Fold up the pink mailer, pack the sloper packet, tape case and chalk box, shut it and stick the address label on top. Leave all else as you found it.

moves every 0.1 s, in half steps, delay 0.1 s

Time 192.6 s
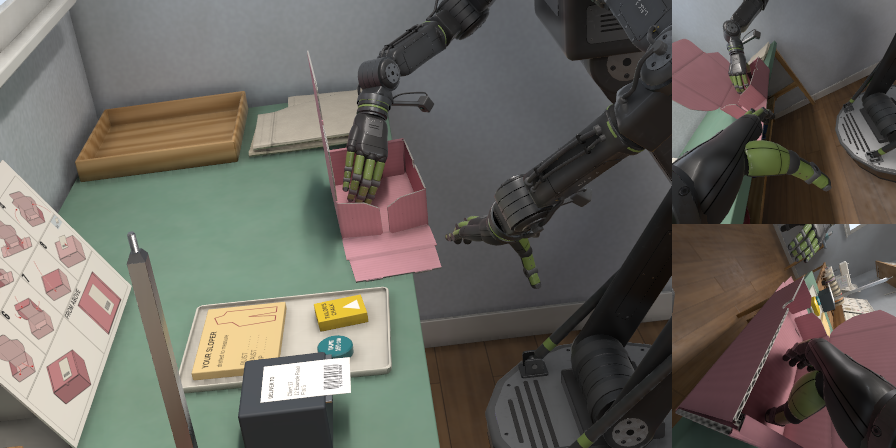C528 R483702671460591494507497400077t513502625i520595625m504593625r487596622l474593608e545648755 L534702582495599513532514406096t539517617i521370606m504368608r487368604l468376585e588607524

Lt487512492
Rt503503500i501497500 Lt496505495
Rt503501500i501498500m500501500 L510504507500496500500t497501497
Rt503500500 L538518524497488500500t499500499
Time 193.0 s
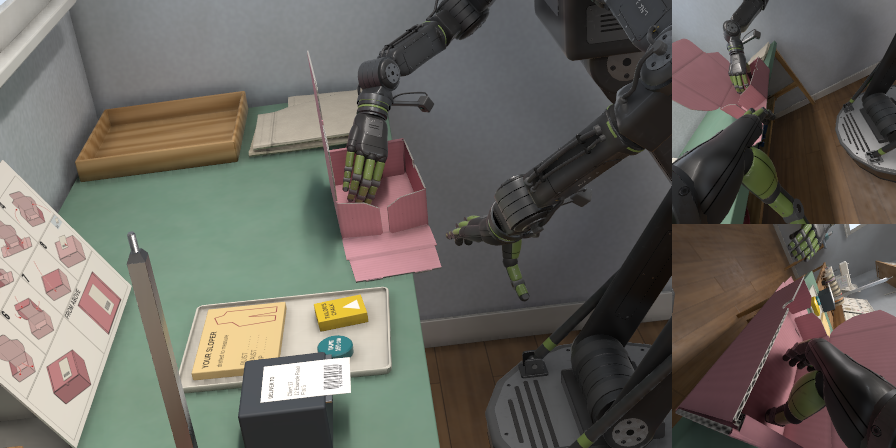C528 R483702671460591494507497400078t513502625i520596625m504593625r487596622l474593608e545648755 L534702582495599513532514406096t516536607i521371607m504370608r488369604l469375583e588607524

L549538531497484500500
Rt502499500i500499500 L527562522500492503500
Rm500501500 L502578509504500505500
L490584503505504506500
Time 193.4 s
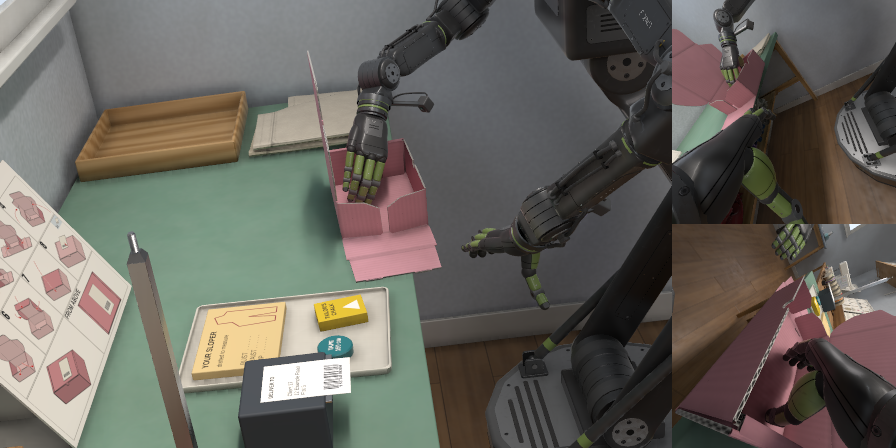C528 R483702671459591495507497400078t512501624i520596625m504594625r487596622l473593608e545648755 L541713586493599512539514409096t515536606i521371607m504370608r488369604l469375583e592612525

L482576503505504506500
Rt503499500i501499501 L469548506
L451522505501500502500e477540520
L430508500e461532515
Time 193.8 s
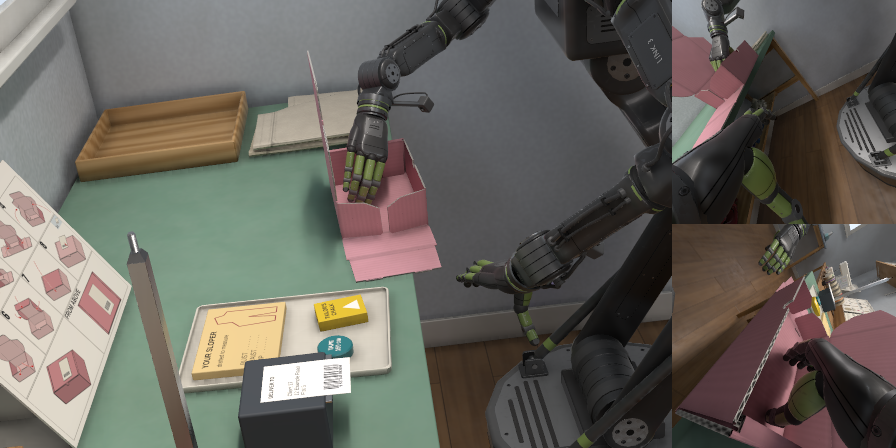C528 R483702671459591494507497400079t512501624i520595625m504595625r487596622l473593608e545648755 L535726587490598516536518409096t515536606i521371607m504370608r488369604l469375583e596632532

Rl499503499 L429488499e462516506
Rt502498500 L457450503497498502500e475474484
L486422508495498504500e489436466
L494418512494496509500
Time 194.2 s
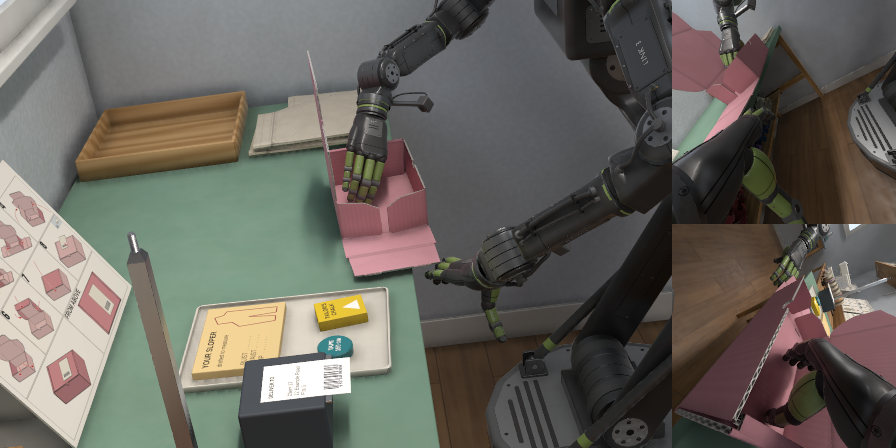C528 R483702670460591494507497400079t513501624i520595625m504595625r487596622l473596607e545648755 L524720587489598515536518409096t515536606i521371607m504370608r488369604l469375583e589633533

L485424516496494511500
L471426522496498511500
L459428526494504509500
L456434531493508508500
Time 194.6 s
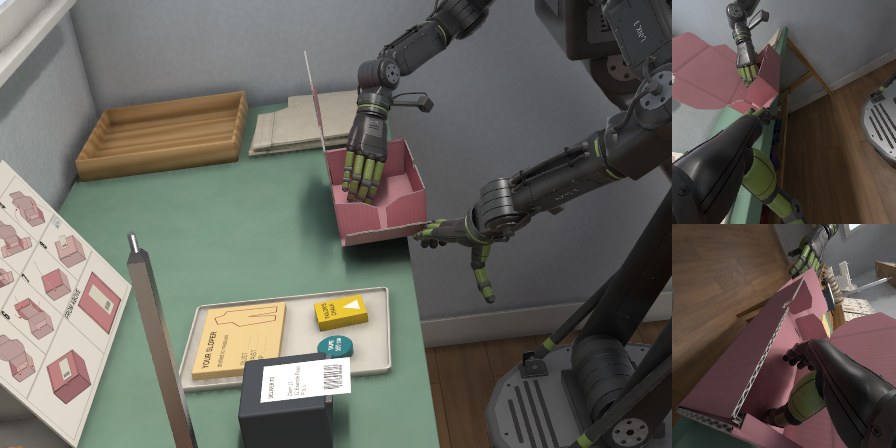C528 R483702671459591494507497400079t513500624i519595625m504595625r487596622l473596606e545648755 L520704590482598510537516408096t515536606i521371607m505371609r488369604l469375583e587620527

L459438531494510505500
R505510504 L467440523494514502500m499498499
L476442511494516499500m498498499
L478444507496516498500
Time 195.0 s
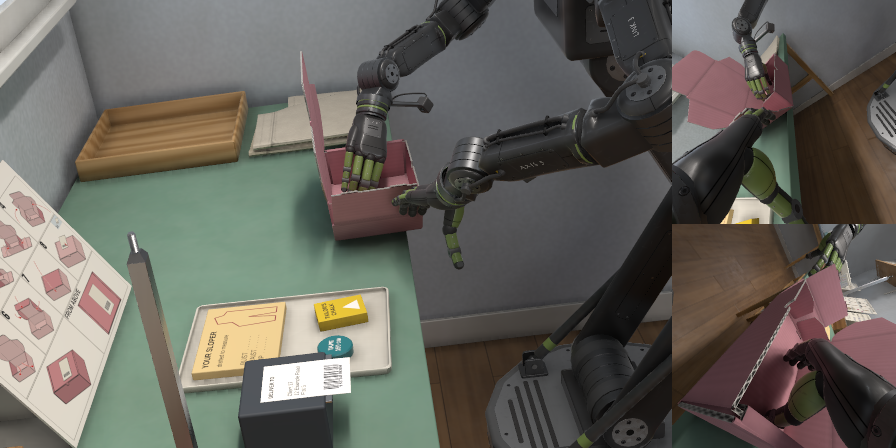C528 R483702671459591495507497400080t513500624i519595625m504595625r487596622l473596606e545648754 L512691595479598507527512405096t515536606i521371607m504370608r488369604l469375583e582619526

L478448514498516497500
L475456534498516497500
L477470543498514497500
L486484528498508497500m500498499
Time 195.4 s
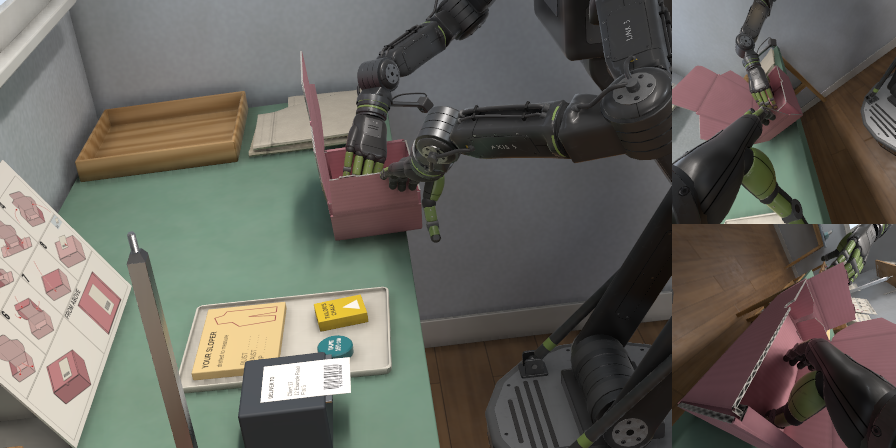C528 R483702670459591495507497400080t513499624i519595625m504595625r487596622l473596606e545648754 L507681599482598507516509402096t515536606i521371607m503370608r488369604l469375583e577621528

L497494510
Lm501499499
hold
hold
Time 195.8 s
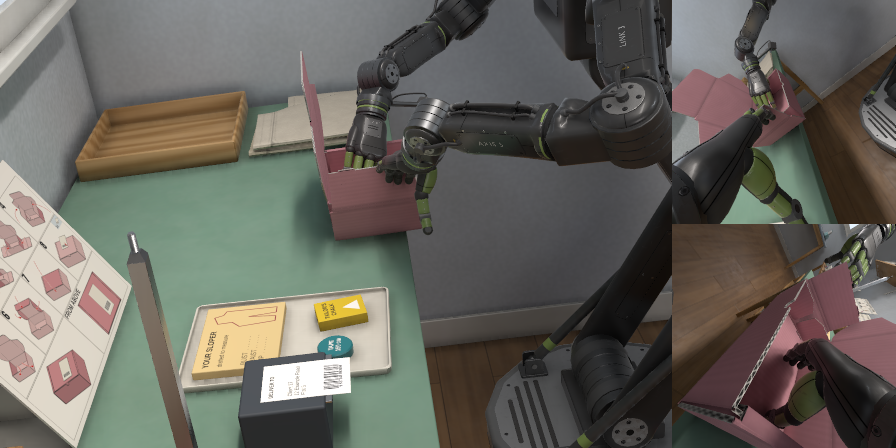C528 R483702670459591495507497400080t513499624i519595625m504595625r487596622l473596606e545648754 L506680601483598506514508401096t515536606i521371607m504369608r488369604l469375583e574624530

Lm501499500
L501498504
L502500506
hold
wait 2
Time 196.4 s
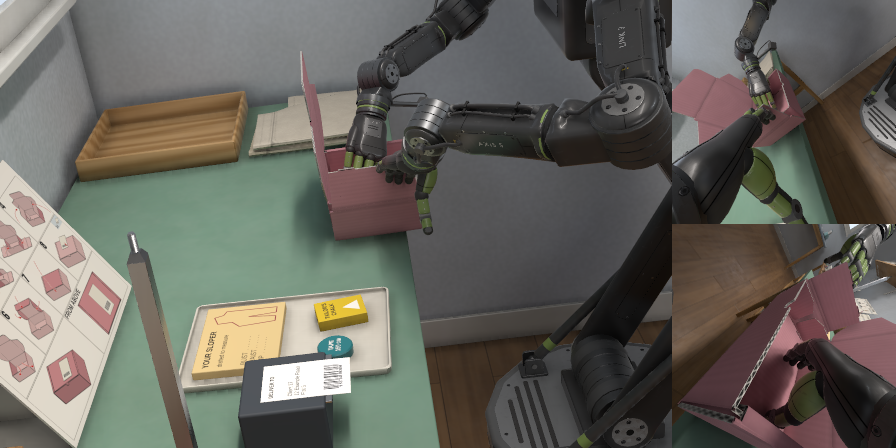C528 R483702670459591495507497400080t513500624i519595625m504595625r487596622l473596606e545648754 L506681602483598506514509401096t515536606i521371607m504369608r488369604l469375583e574625530

L481480524497506510500t500494506i500509508m500510508r500509508l502507509
L462462546494510519500t500488510i500512510m500513510r500512510l503510511
L468460557492508526500i500512510m500513510r500512510e464520519
L488470557492502526500t500492506i500513508m500512508r500513508l501512510e480514513
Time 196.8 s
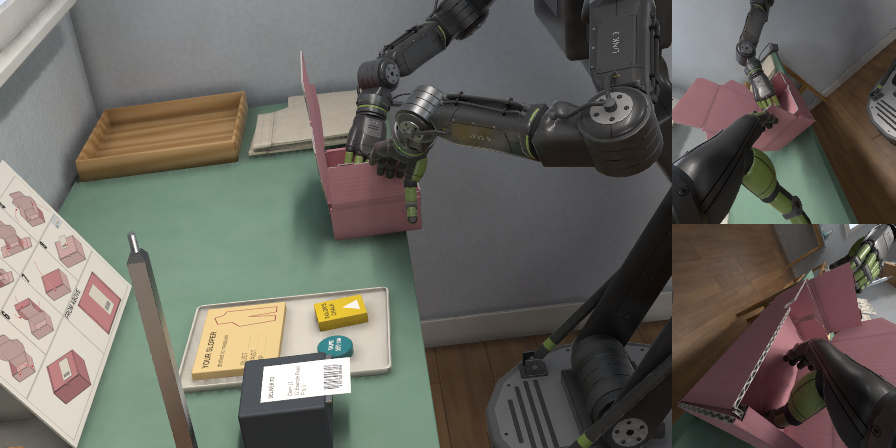C528 R483702670459591495507497400080t513499624i519595625m504595625r487596622l473596606e545648754 L500676608475597505508507401096t515529613i521379615m504380616r488378612l472383593e570628532

L499476551493500528500t500495503i500513508m500512507r500513508l500511508
L499480546493500528500t500496502i500513506m499512505r500512506l500511508
L493486548492500529500t500496502i500512504m499511503r500511503l500511506
L489494551491500527500t500495503i500511502m500510501r500512501l500510505
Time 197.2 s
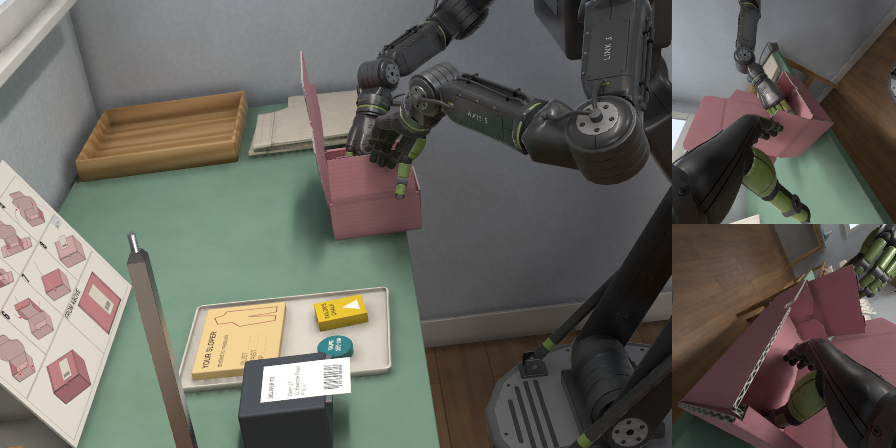C528 R483702670459591495507497400080t513500624i519595625m504595625r487596622l473596606e545648754 L498671617456590499508503400096t515521618i521395624m504395625r488393621l472398603e567631535

L484502552493500528500t500492504i500511501m500513500r500512500
L480508550496500528500t500492504i500513500m500512500r500512500l500507503
L478518547497500530500t500489504i500511500m500512500r500512500l500511502
L471526542497500530500t500490503i500511500m500512500r500512500l500511501
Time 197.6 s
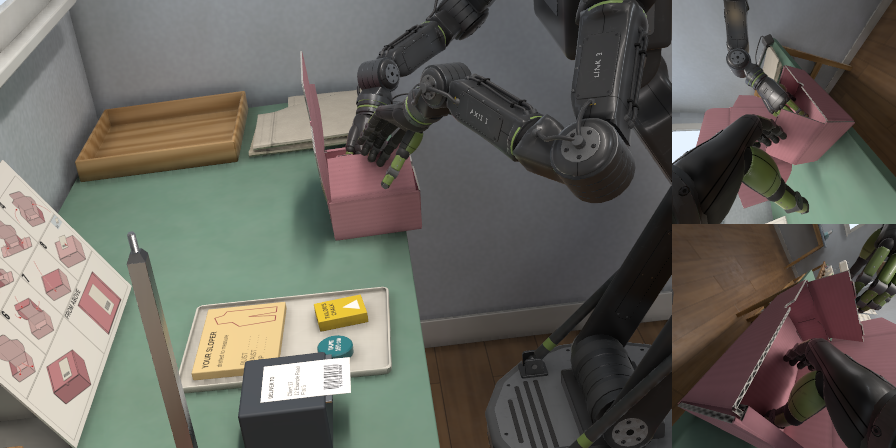C528 R483702671459591495507497400080t513500624i519595625m504595625r487596622l473596606e545648754 L494672628438579495508500400086t515513623i521413625m504410625r488409622l472408608e564642542

L471528535496502528500t500491501i500505500m500512500r500512500l500511500
L473528531498502527500t500488500i500505500m500505500r500505500l500504500
L474532525497500522500t500489500i500502500m500505500r500505500l500503500
L476536518498500517500t500489500m500502500r500503500
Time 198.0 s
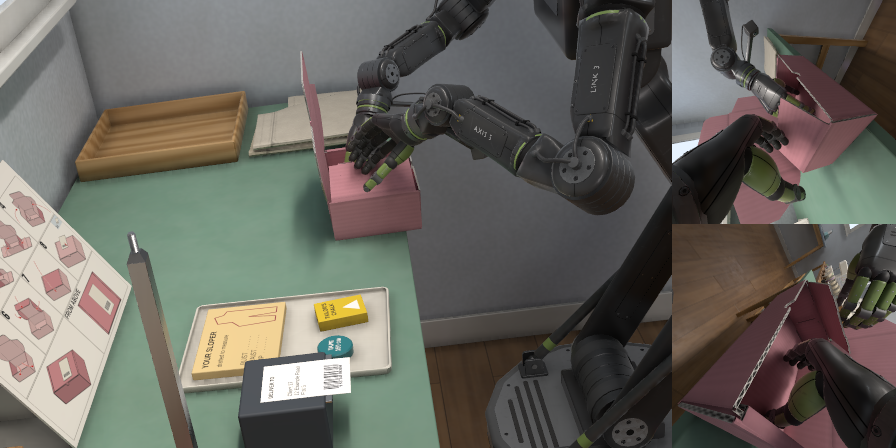C528 R483702671459591495507497400080t512500624i519595625m504595625r487596622l473596606e545648754 L487677635424565494508500400061t515499625i521424625m504422625r488420622l472420609e566651550

L479536506498500511500t500488500
L482536496499500506500t500488500
L490534493500500500500t500496500i500502500m500502500
L495534494501500494500t501484498i500510499m500505499
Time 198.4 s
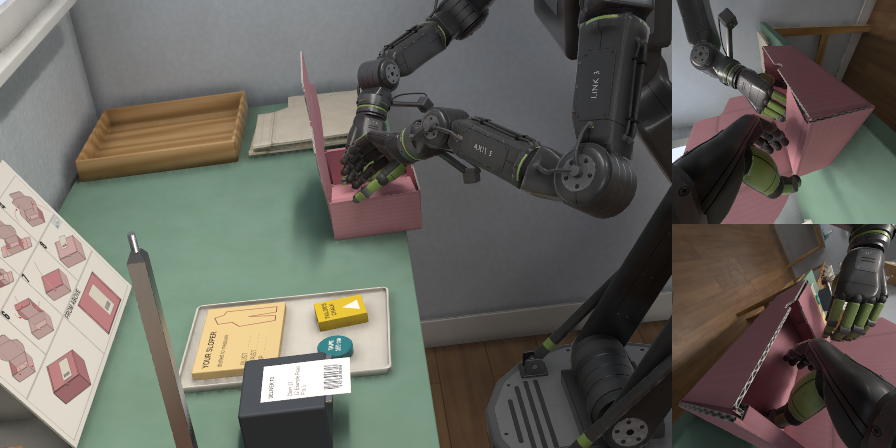C528 R483702671459591495507497400080t512500624i519595625m504595625r487596622l473596606e545648754 L482685636420559494508500400046t515485625i520424625m504424625r488423622l472422609e567655555

L499526496500500493500t502472494i500516497m500508498
L498518497498500494500t500499500i501498500m500498500
L499514496499500496500t500507501i501494500
L500512497501500494500t501510501i501492501
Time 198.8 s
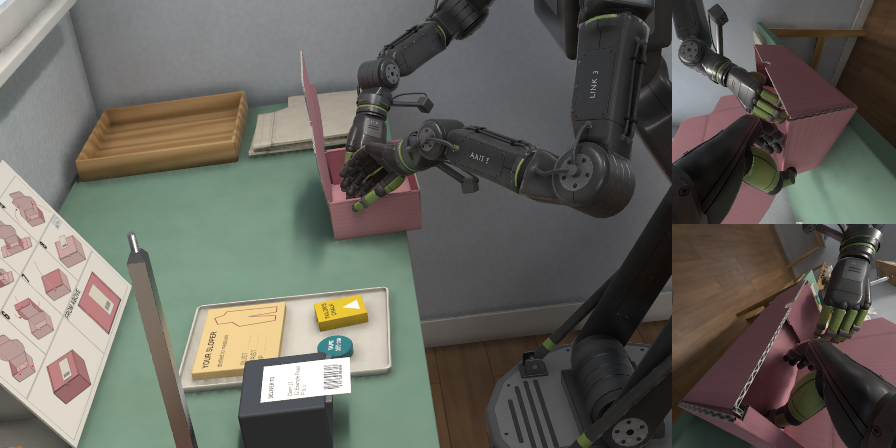C528 R483702671459591495507497400080t512500624i519595625m504595625r487596622l473596606e545648754 L482690635422562494508500400033t515476624i520429625m504428624r488423622l472422609e567655555

Lt500505500i501495500
L500502497t500501500i501498500
Lt500499500
Li501501501
L500502500t500495500i501499500m500505500r499505500l500505500
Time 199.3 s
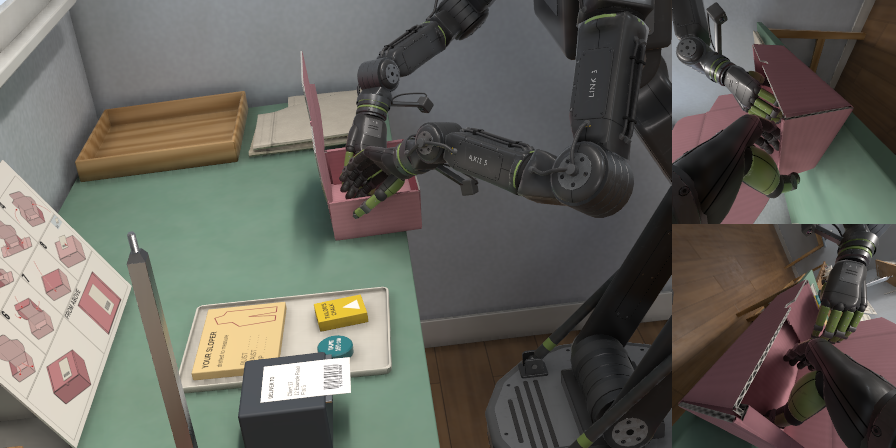C528 R483702671459591495507497400080t512500624i519595625m504595625r487596622l473596606e545648754 L481691635423564494508501400045t515483624i521421625m504424625r488423622l472422609e566655554

L497510500499504498500t500495500
L494516499499508496500t500495500i500499500m500505500r500505500l500505500
L494516495500506493500t500496500m500505500r500505500l500505500
L496514491500502490500t500496500m500505500r500505500l500505500
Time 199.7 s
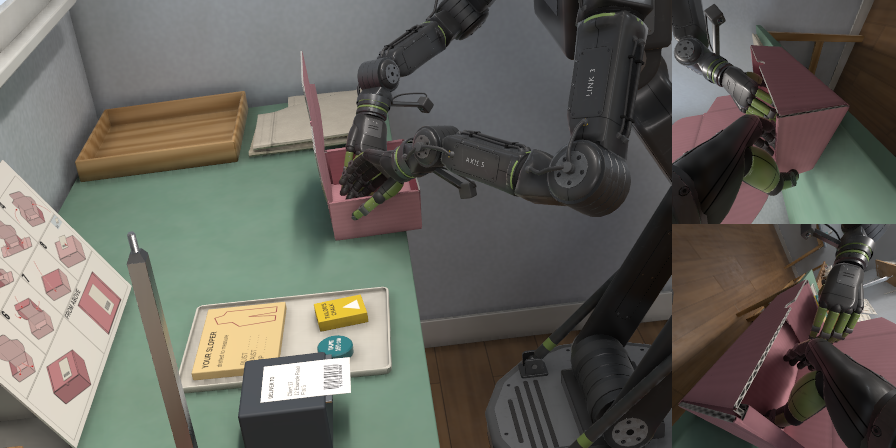C528 R483702671459591495507497400080t512500624i519595625m504595625r487596622l473596606e545648754 L481693635424565497505500400039t515478624i521420625m504429625r487428622l472427609e564653554

L498512491500500490500t500496500i501500500m500499500r500505500l500505500
L498510491498500491500t500496500m500499500r500505500l500505500
L498510491498500494500t500496500r500505500l500505500
L500508490t500496500r500505500l500505500
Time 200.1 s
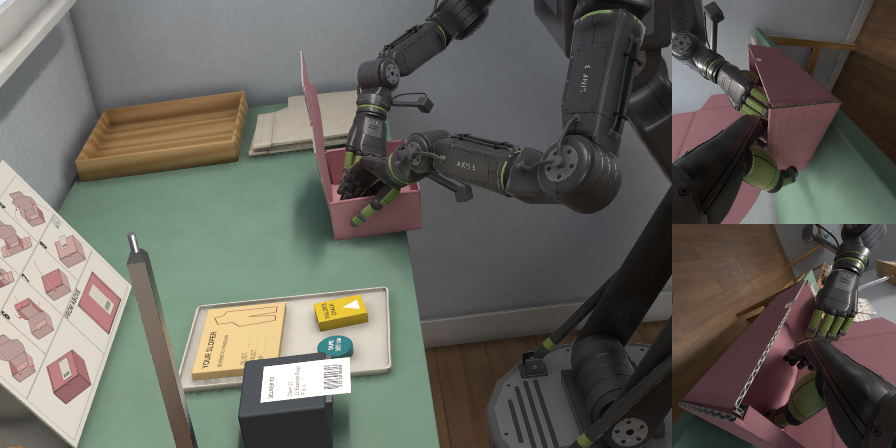C528 R483702671459591495507497400080t512500624i519595625m504595625r487596622l473596606e545648754 L480696634428570498503500400035t515474624i521420625m504428625r487434622l472433609e561651552

L500506490t500496500m500501500r500501500l500505500
L500504490t500496500i499500500l500505500
Lt499496500l500505500
Lt499496500l501505500
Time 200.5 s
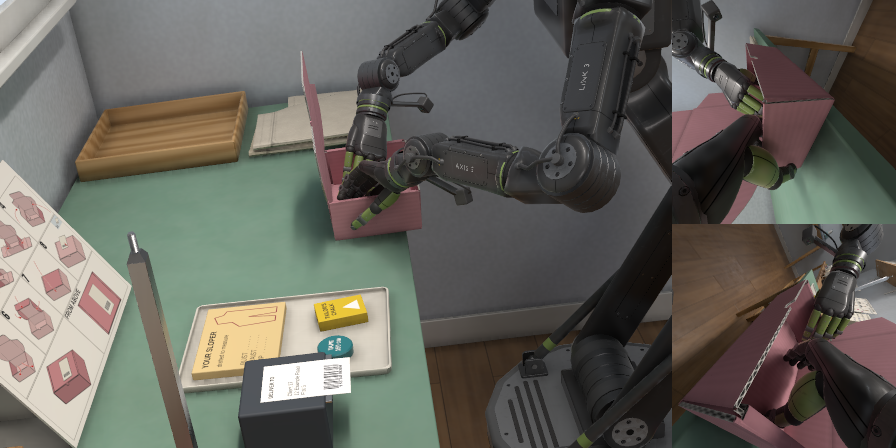C528 R483702671459591495507497400080t512500624i519596625m504595625r487596622l473596606e545648754 L480697632429570498503500400030t516469624i521420625m504428625r487435622l472439609e561650551

L499498496t500496500l501506500
L499494496t500496500l500504500
L499492496t500496500l500500499
L499492496t501493498i500504500m501503499r500495499l500484500
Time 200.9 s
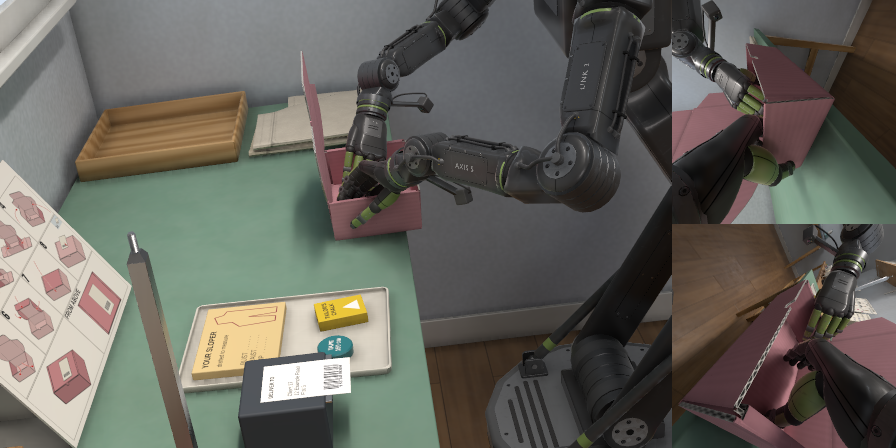C528 R483702671459591495507497400080t512500624i519596625m504595625r487596622l473596606e545648754 L480696632429570498503500400026t515465625i521419625m504428626r487435622l472444610e561650551

Lt502477490i500514498m501509497l501483500
Lt505464480i500522496m501514495r500497499
Lt504466480i500520496m500515495r501500500
Lt503471484i500517497r501504499l500502499
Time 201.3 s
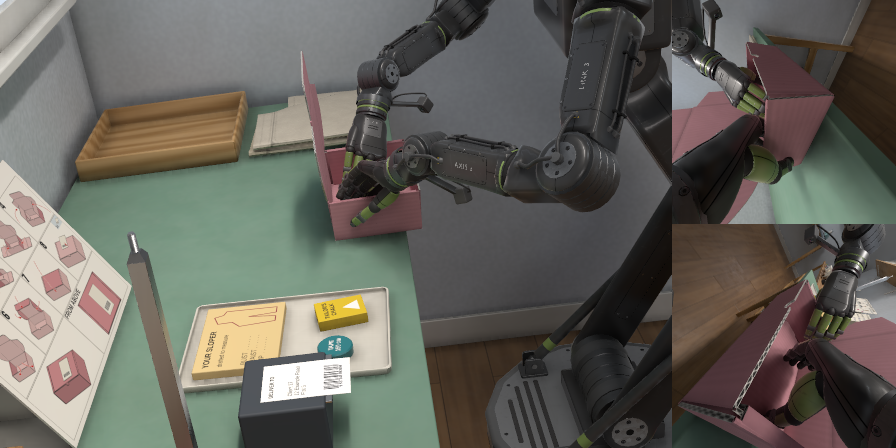C528 R483702671459591495507497400080t512500624i519595625m504595625r487596622l473596606e545648754 L480696631429571497504499400017t516458623i521425625m504429625r487430621l473429610e561649551

Lt502476488i499514497m500513496l500501500
Lt502474487i499515497l500502500
Lt503470483i499517496m500514496r500503500l500502500
Lt504466480i500519495m500515495
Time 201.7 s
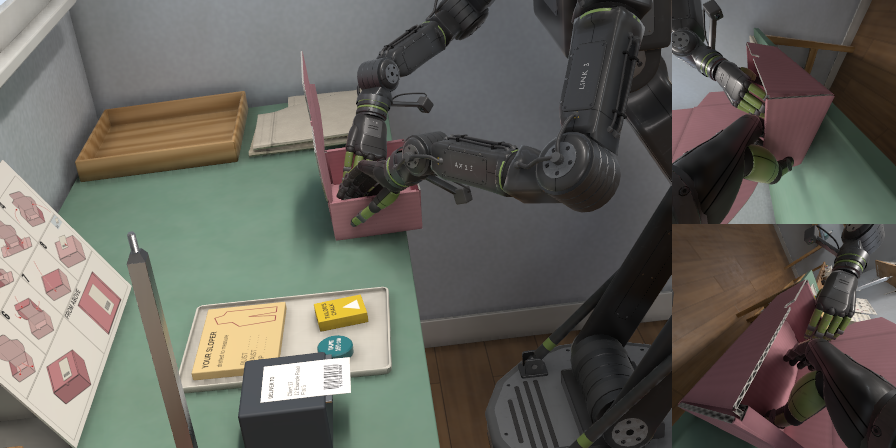C528 R483702671459591495507497400080t512500624i519595625m504595625r487596622l473596606e545648754 L480696631429571497503500400016t516458623i520426625m504430625r488433621l473429609e561649551

L500492503t504464478i500520495l500501500
Li500520495m501516495l500501500
Lt504464478
hold
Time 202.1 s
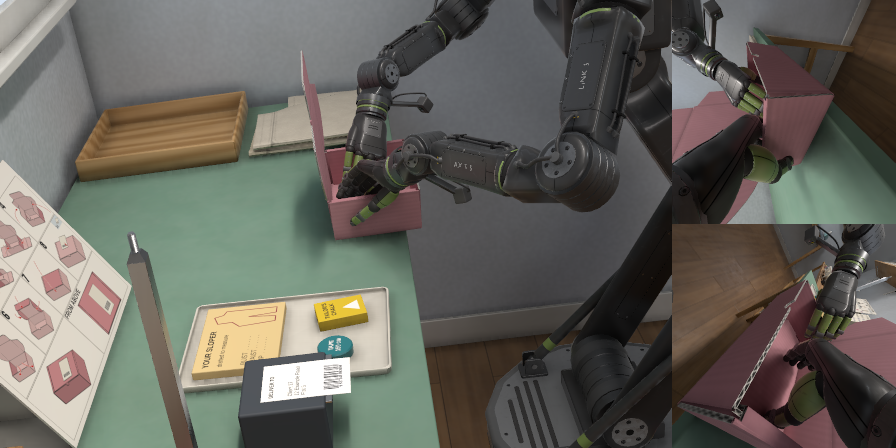C528 R483702671459591494507497400080t513499624i519595625m504595625r487596622l473596606e545648755 L480696631429571497503499400010t516456622i521430624m504433625r488434621l473431609e561649551

Lt504465479m500514495r500506499l500502500
L502492506t503468481r500507498
L502494506t502471483i499510497
L504500505t501477488i500506499m500510497l500501500
L504506505t500482491i500503499m500509497r501505499
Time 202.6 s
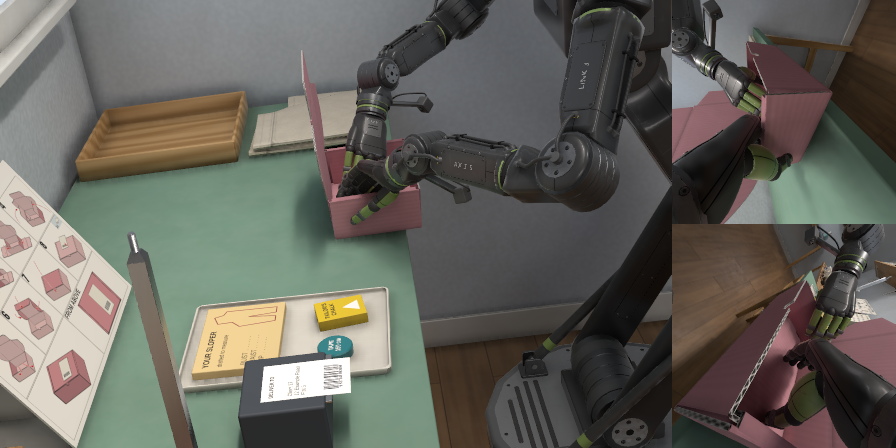C528 R483702671459591494507497400081t513498624i519594626m504595625r487596622l473596606e545648755 L480696631429571497503499400004t516453622i521435624m504435625r487435621l473433609e561649551

L504510505t500486493i500501500m500507497r501504499
L502518503t500488495i500499500m501506498l499500500
L502526503t500489496i500498501
L504534502t501491496m501505498
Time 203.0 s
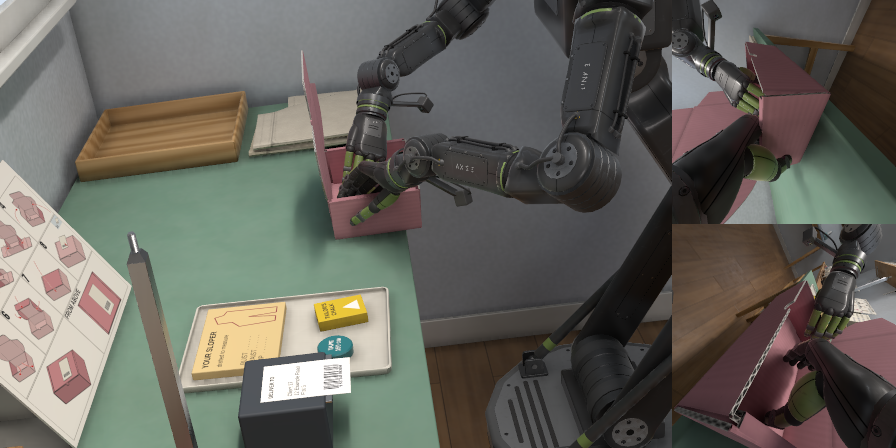C528 R483702671459591494507497400081t513498624i519594626m504595625r487596622l473596606e545648755 L480697631428570498503500400005t514454622i521434624m504435625r488435621l473434609e561649551

L503530500t503491497i500501500m500504499r500502499l500499500
R504510502 Lt505488495i500501499m500502499r499500500
hold
Lt505488496i500499500
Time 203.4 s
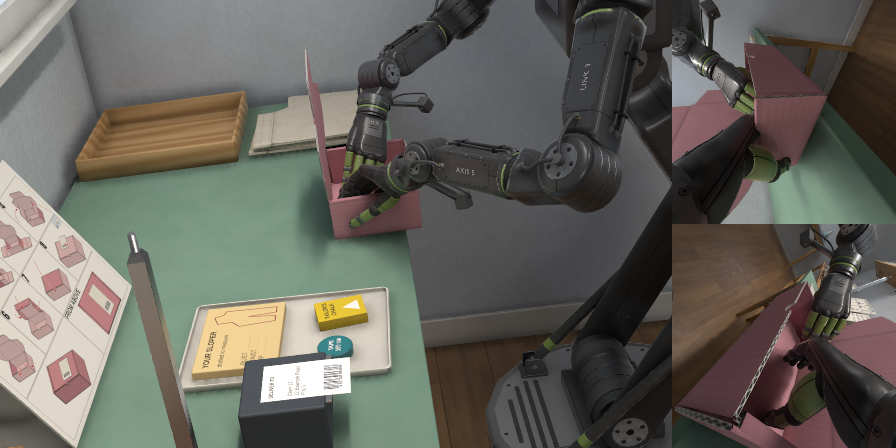C528 R483702671459591494507497400081t512498624i519594626m504595625r487596622l473596606e545648754 L480698632429570498503501400007t511457623i521434624m504437624r488436621l473433609e561650552

Lt505489496m500502500
Lr501500500
R504504505 L502522499
R502472516503504498500 L502510499
R500434533502508499500 L502498499
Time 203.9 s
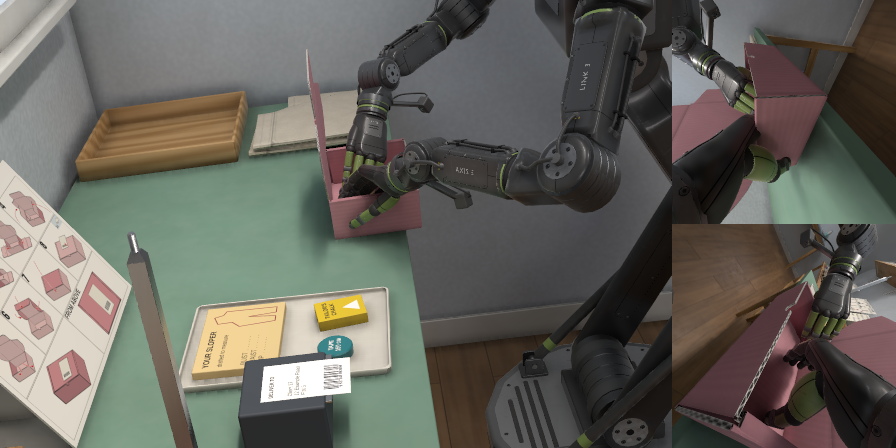C528 R483702671459591495507497400081t513499624i519595626m504595625r487596622l473596606e545648755 L480698632429571498504501400007t512457623i521433624m504436625r488436621l473433609e561650552

R496416548500510497500t501499500i501501500 L502496499m500503499l500501500
R503426560501512492500
R506440578505512486500 Lt501494498i500503499m500508497
R507448595507512482500t501486498 Lt501496498i500505499m500509497r500502499
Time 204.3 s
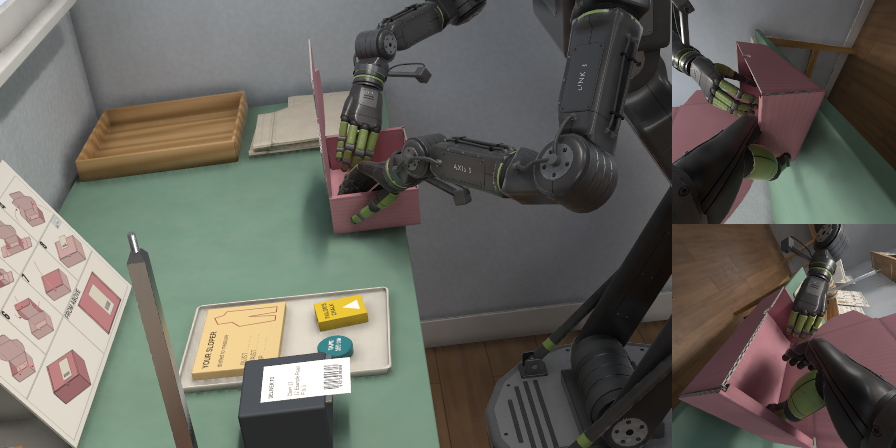C528 R483688679462593497500497400070t515509626i521595626m504595625r487596622l473596606e546641762 L480697634429571499502501400006t515450621i521428625m504430626r488431622l473433609e561650552

R508452607506512481500t500478497 Lm501510497l500501500
R510458600503512480500t499481498 L498508487t500494497i500502500m500505499l500501500
R508466594497514482500t500497500 L478508491t499493497
R506476598491518484500t500503501 L459506489498502501500t498493497m500504499
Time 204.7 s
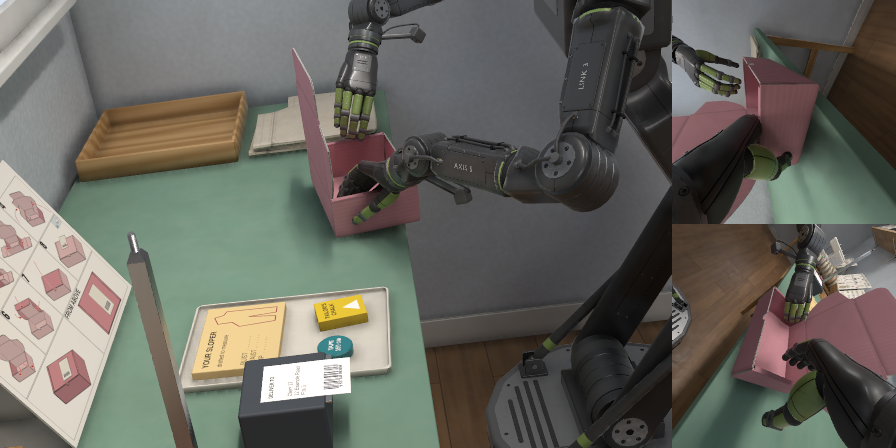C528 R485678699474597503491501400085t515495624i521596626m504595625r487596622l473596606e551631773 L480697633430571498504500400005t518451621i521430625m504433626r488433621l473433609e560650551

R506484601489520486500 L444506485
R503484590490518487500 L439506486498504504500
R486486541493516490500 L443506488
R464490489495514494500 L450508487500502503500
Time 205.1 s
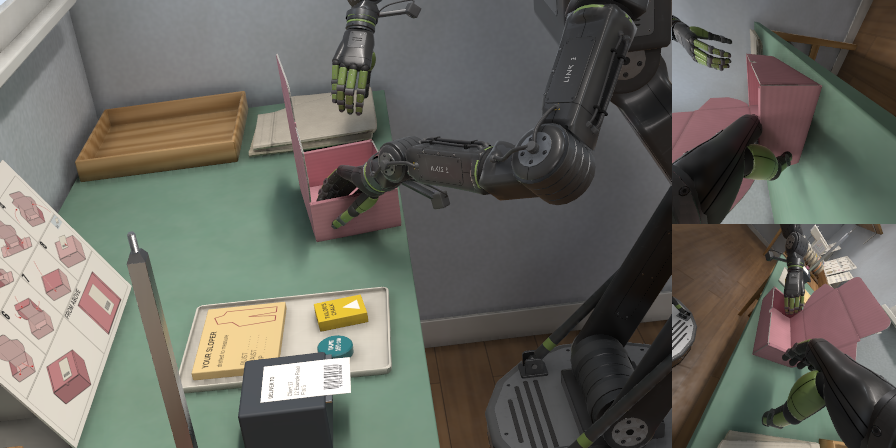C528 R487674720485599499478495403083t515497625i521596626m504595625r487596622l473596606e561622782 L469697631430571499501500400005t517451621i521430625m504432626r488433621l473433609e551645552

R452494463498514497500 L467508490
R454494462498512497500
R473494475499508498500
R493496490 L502506493
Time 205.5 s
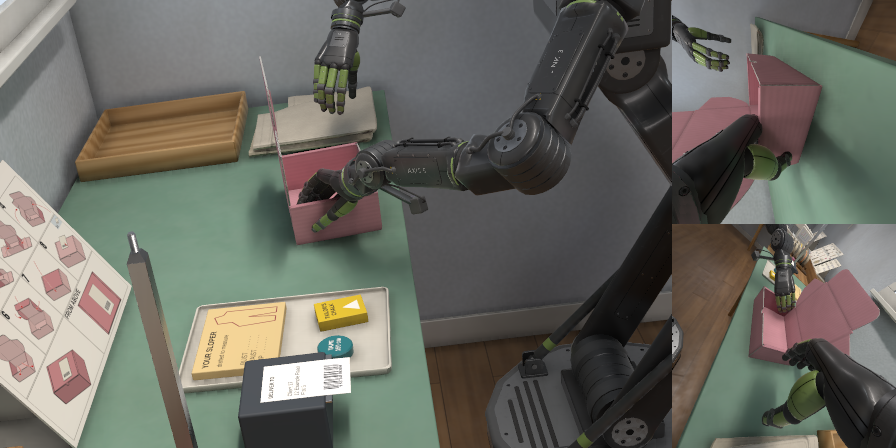C528 R478673716489599496468493405082t515498625i521596626m504595625r487596622l473596606e554626777 L462697631430572501500501400005t517451621i521430625m504432626r488433621l473433609e545642554

hold
Lt497493497i500501500m500504499
hold
R502496499 Le507512502
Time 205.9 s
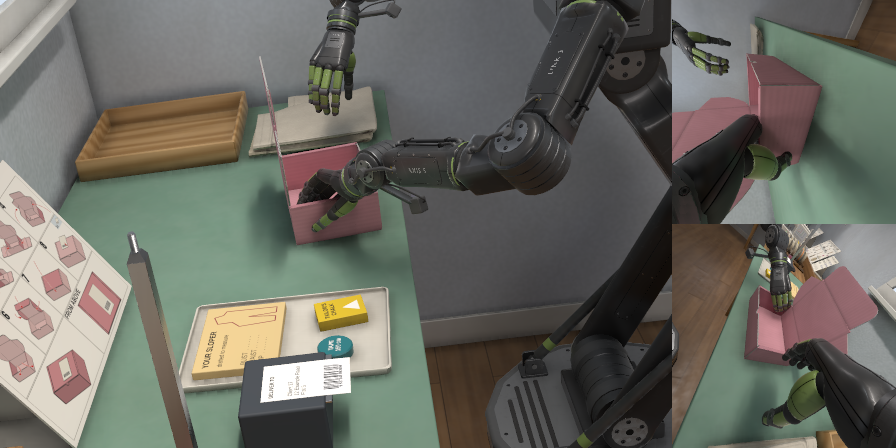C528 R477673715489599497467493406082t515498625i521596626m504595625r487596622l473596606e553626777 L462697631430571500500501400005t517451621i521430625m504432626r488433621l473433609e545642554

Re497502502 Le507516500
Re495506504 Le503518498
Re496512501 L501504494e502520496
Re496518501 Le504522495
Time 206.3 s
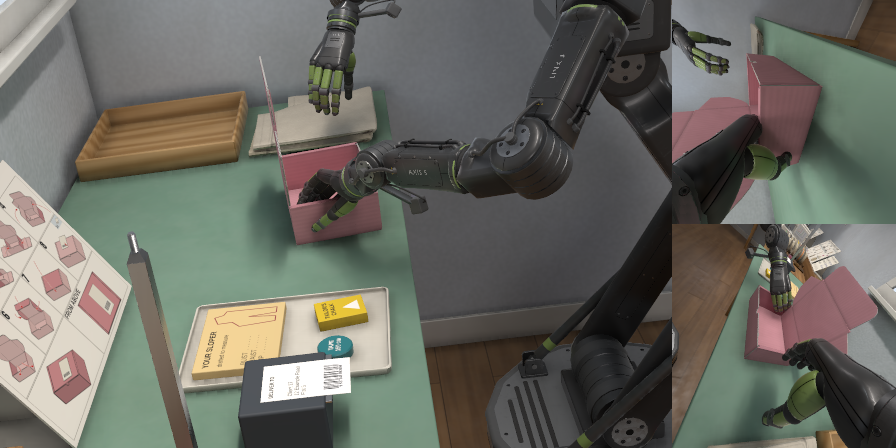C528 R477673715488599497467493406082t515498625i521596626m504595625r487596622l473596606e552627777 L462697631430571500500501400005t517451621i521429625m504432626r488432621l473433609e546644553

Re494522502 Le502526493
Re494524502 Le501528492
Re492526503 Le498530491
Re491528502 Le498532491
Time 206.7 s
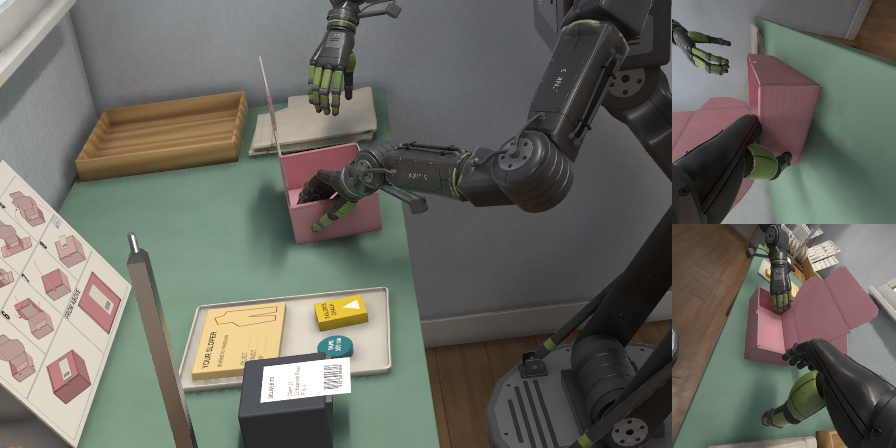C528 R477673715488599497467493406082t515498625i521596626m504595625r487596622l473596606e552631778 L462697631430571500500501400005t517451621i521429625m504432626r488432621l473433609e546648552

Re491530502 Lt497492497l501501500e498532491
Re491530502 Le497532492
Re490530500 L499504496e498530494
Re492528499 Le498528494
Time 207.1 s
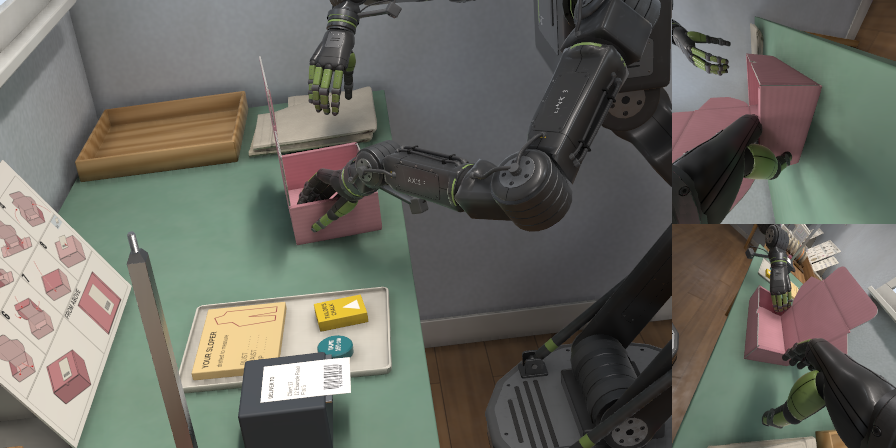C528 R477672715488599497467493406082t515498625i521596626m504595625r487596622l473596606e551638778 L463697631430571500500501400005t517451621i521429625m504432626r488432621l473433609e545654550

Re492524499 Le498526494
R500500497e492522499 L499506496e499524496
Re492520499 Le498522497
hold
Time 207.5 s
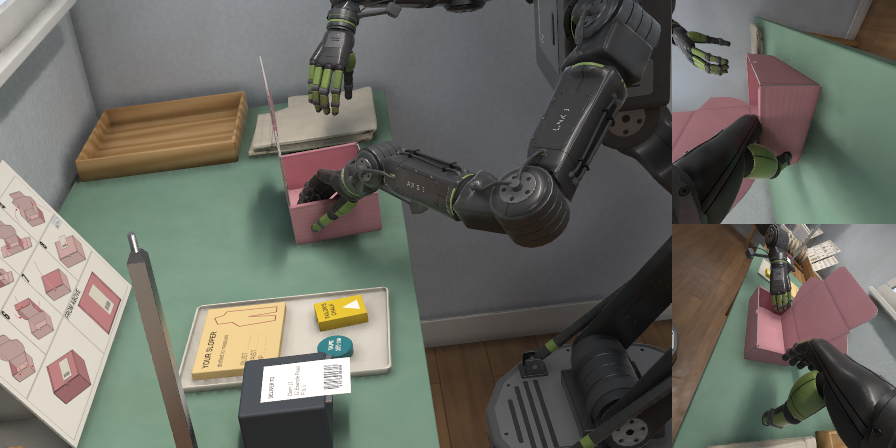C528 R477672715488599497467493406082t515498625i521596626m504595625r487596622l473596606e549643778 L463697631430571500500501400005t517450622i521429625m504432626r488432621l473433609e544660549

Re497512500 Le500514497
hold
hold
hold
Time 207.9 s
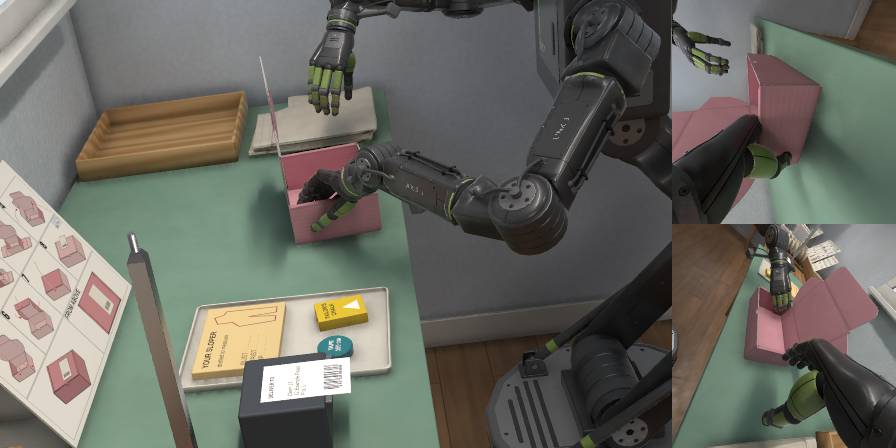C528 R477673715489599497467493406082t515498625i521596626m504595625r487596622l473596606e548646778 L463697631430571500500501400005t517450622i521429625m504432626r488432621l473433609e543662548

hold
L500502493498506501500
L500498493498512501500
L500498490498516504500
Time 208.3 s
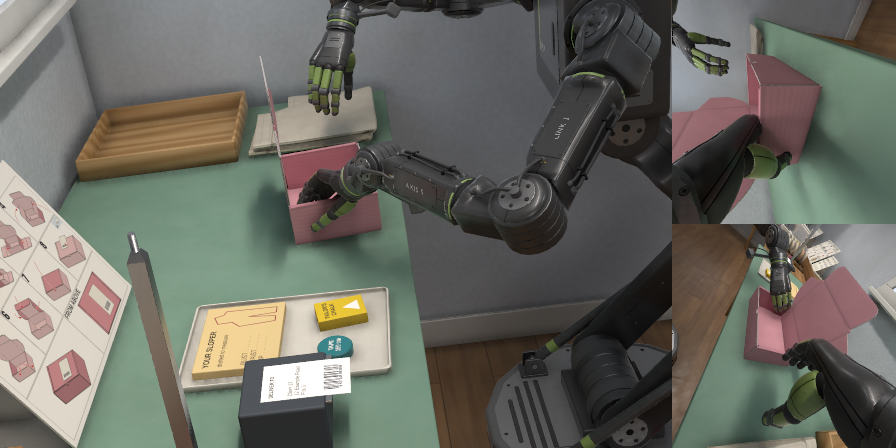C528 R477672715488599497467493406082t515498625i521596626m504595625r487596622l473596606e548645778 L463697630430572501498500400005t517450621i521429625m504432626r488432621l473433609e543661548

L500498490500516503500t497494497l499500500
R503498500 Lt497496498i500501500
L502500496
Ll500501500
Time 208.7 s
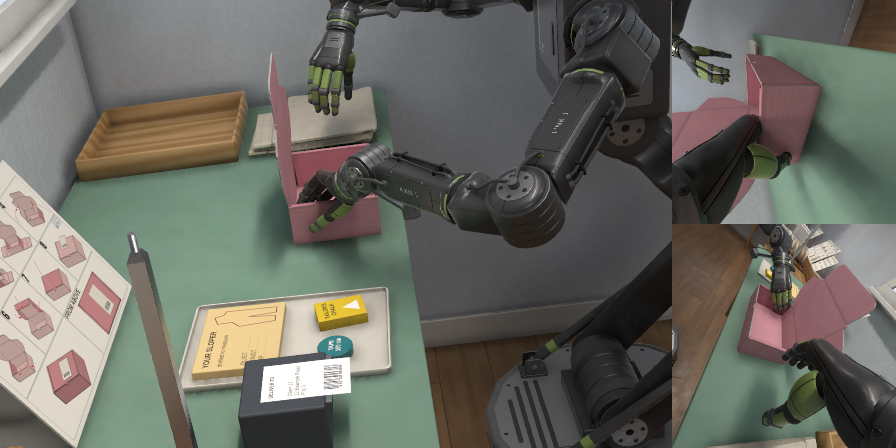C528 R477672715488599497467493406082t515498625i521596626m504595625r487596622l473596606e548645778 L462696629430571508489500401006t516451622i521429625m504432626r488432621l472433609e542658546

Lm500504499
Lt498497498m500503499
Lt499499500i500501500m500501500r500501500
Lt500501500i500499500m500499500r500499500l500499500
Lt500503500i500496500m500496500r500496500l500496500
Lt500505500i500494500m500494500r500494500l500494500
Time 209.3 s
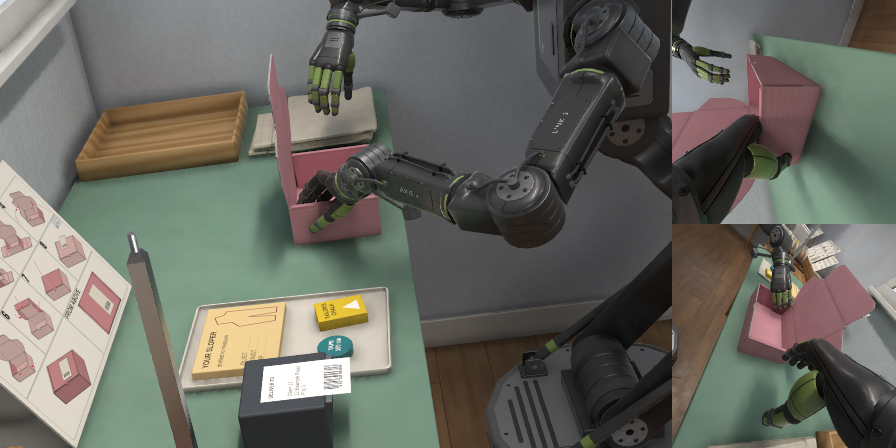C528 R477673715488599497467493406082t515498625i521596626m504595625r487596622l473596606e549645778 L462696629430571508489500401007t516452622i521429625m504431627r488432621l472434610e542658546

Lt499530501i500482500m500485499r500484500l500485500
Lt499541502i500468498m500480499r500479502l500476498
Lt499547502i500461492m500473500r500466499l498471494
Lt500539497i500462484m500465492r500467493l499472488
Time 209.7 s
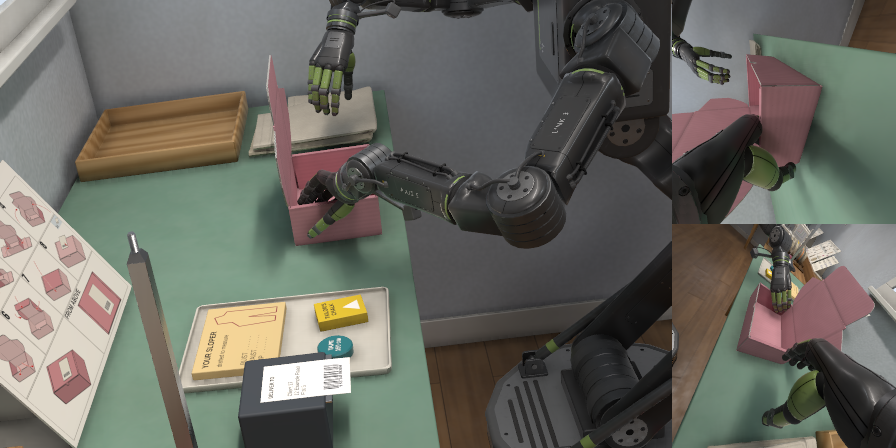C528 R477673715488599497467493406082t515498625i521596626m504595625r487596622l473596606e549645778 L462696629430571508489500401048t516476624i521409626m504417626r488417622l472417610e542658546

Lt500533491i500473482m501464484r500465484l499472481
Lt501525488i500486489m501478488r500481489l500481486
Lt499516491m500492495
Lt499508495
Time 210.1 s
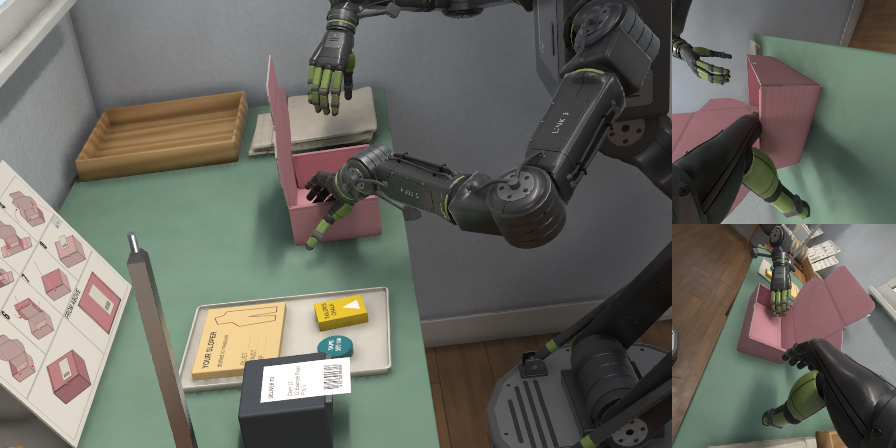C528 R477673715488599497467493406082t515498625i521596626m504595625r487596622l473596606e549645778 L462697629430571508489500401096t516522618i521371608m504377614r487376610l471382592e542658546

Lr500501501
R502498499 Lt500501499
hold
L502496499
L501486504
L502472509
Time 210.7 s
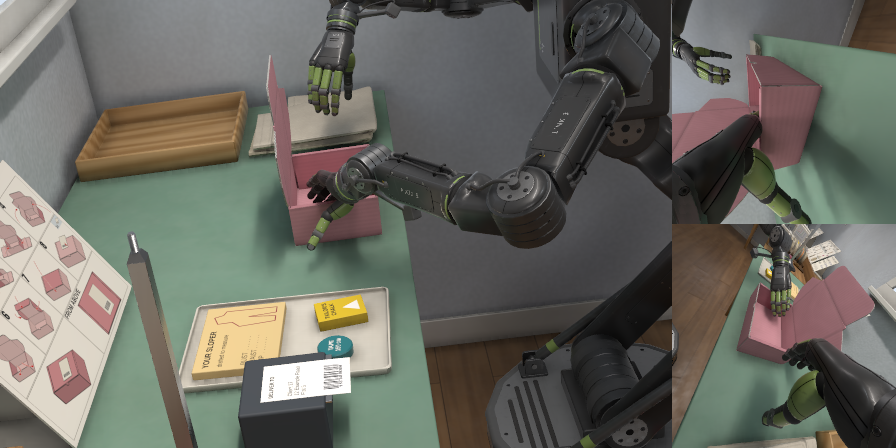C528 R477673715488599497467493406082t515498625i521596626m504595625r487596622l473596606e548645778 L462696629430571508488500401096t515530612i521370607m504377614r487376611l471381591e542658546

L508454511500486503500
L516438511500474503500i500503502
L527422509502478493500i500506505
L533416500503488480500i500507505
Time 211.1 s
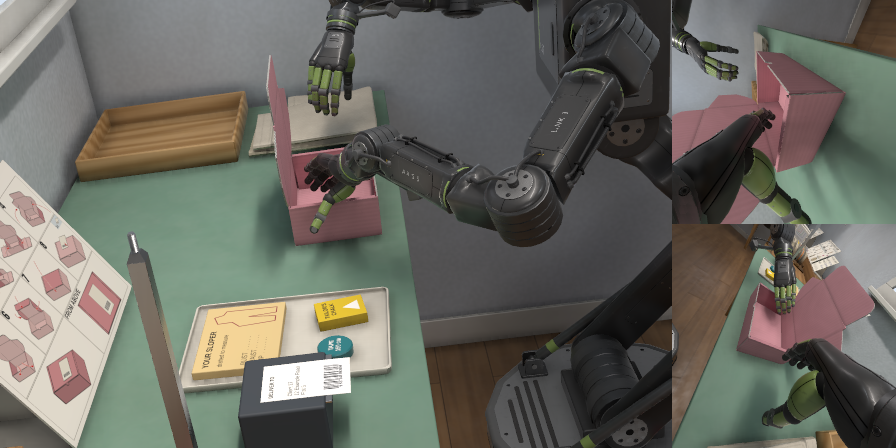C528 R476673715488599497467493406082t515498625i521596626m504595625r487596622l473596606e548645778 L464688631429571501498499400096t515530612i521370608m504377614r487376611l471381591e541657546

L528436474505484476500
L517466447506474478500
L515482434506468478500
L514482429504468479500
